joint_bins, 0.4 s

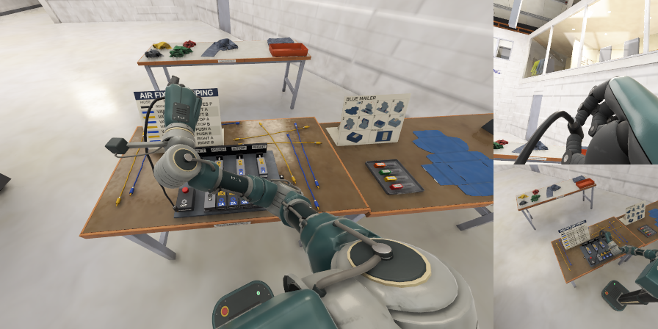R joints 43 12 -49 123 -48 -84 73, 579 -16 1337, 94 0 -34, 31 -43 85, 2, tips 18 35 107, 19 60 108, 6 43 68, -9 40 61, -19 36 57. Torso joints 845. Base. Head -23 50. Camera 124 -31 1561, 59 -25 -77, -39 -92 0

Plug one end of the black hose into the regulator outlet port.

128 128 128 128 128 128 128 0 128 128 128 128 128 128 128 128 128 128 128 128 128 128 128 128 128 128 128 128 128
